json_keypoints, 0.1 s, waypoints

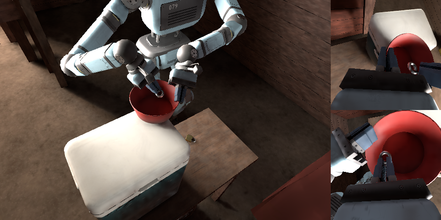R 561 -444 542, 40 40 -82, 21 -92 -35, 7. L 633 -382 515, 59 -58 -56, -54 -80 25, 5. Camera 1025 -732 1089, -51 37 -78, 55 83 4
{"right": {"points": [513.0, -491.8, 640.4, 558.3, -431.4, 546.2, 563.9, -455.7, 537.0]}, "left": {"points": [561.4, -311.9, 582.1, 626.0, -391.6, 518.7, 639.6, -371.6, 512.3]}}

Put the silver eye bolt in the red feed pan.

{"right": {"points": [524.5, -477.3, 604.7, 574.1, -426.6, 507.3, 578.2, -445.6, 501.6]}, "left": {"points": [561.6, -311.1, 582.0, 627.6, -389.1, 518.2, 638.5, -373.1, 513.1]}}
